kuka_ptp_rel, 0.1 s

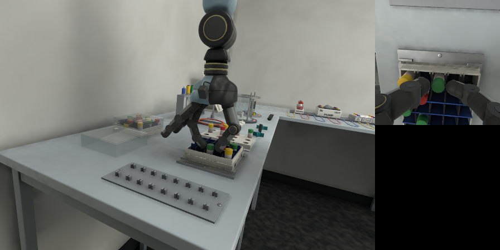R joints -10 64 1 119 4 0 7, 515 100 65, -6 1 -100, 100 0 -6, 23, tips 0 -23 175, 30 127 155, 0 23 175, -30 127 155. Torso joints 787. Camera 352 608 235, 41 -88 -23, -89 -44 9

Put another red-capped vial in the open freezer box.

GRIP(25.3)
SET_middle({middle_x 0.0, middle_y 1.9, middle_z 1.5})
